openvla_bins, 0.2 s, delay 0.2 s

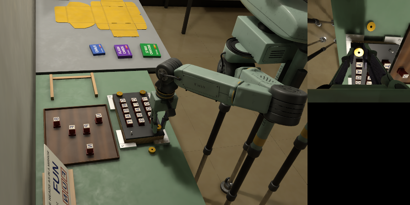R 18 84 1176, -14 76 63, -94 11 -33, 23. Base. Camera 879, 14 -76 -63

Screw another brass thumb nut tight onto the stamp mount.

128 130 130 128 128 128 33 128 128 128
